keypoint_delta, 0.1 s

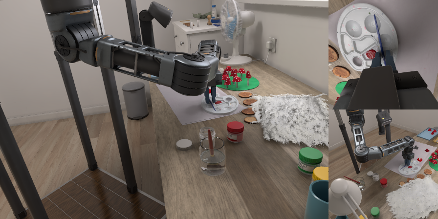R 155 444 1011, 0 100 0, -100 0 -4, 17. Camera 469, -5 42 91, 99 11 0

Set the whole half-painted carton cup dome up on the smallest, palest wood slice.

R500500500
